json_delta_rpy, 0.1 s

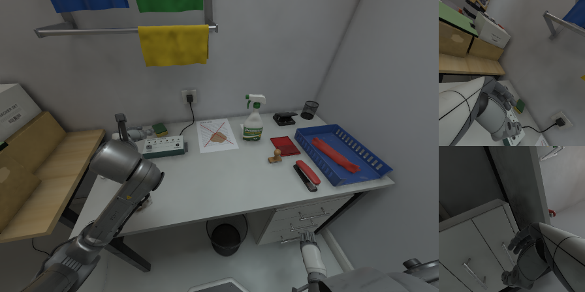R 274 -443 536, 44 -58 -69, 84 -1 54, 45, tips 14 20 134, 25 82 135, 6 82 136, -11 82 131. L 621 149 990, 79 -49 -37, -45 -87 21, 34, tips 15 -26 134, 25 -76 135, 6 -76 135, -11 -76 131. Base. Head -11 43. Camera 134 -18 1333, 72 -14 -68, -20 -98 0

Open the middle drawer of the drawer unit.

{"right": {"position": {"x": -0.4, "y": -0.6, "z": -9.1}}, "left": {"position": {"x": 0.1, "y": -0.1, "z": -8.2}}}
